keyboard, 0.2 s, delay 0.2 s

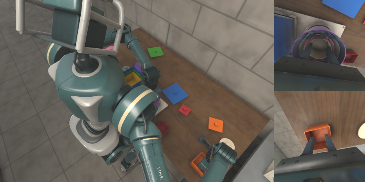R 292 764 108, 0 100 0, 80 0 61, 36. L 57 733 453, 0 100 0, 62 0 -78, 46. Base. Camera 811, -2 83 56, 100 2 0

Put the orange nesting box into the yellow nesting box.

R> z16 L> f1 w1
